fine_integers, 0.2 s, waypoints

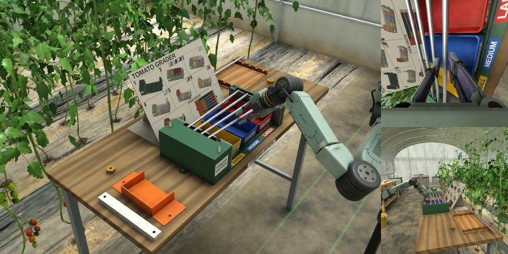R 668 239 111, 66 2 -75, -75 8 -66, 19. Base. Camera 43 1311 957, 51 -62 -59, -77 -63 0
66754,23934,11133,-17268,18480,-6259,1897,0,0,0

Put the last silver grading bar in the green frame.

66896,22098,13599,-17258,18470,-6231,1897,5,19,1
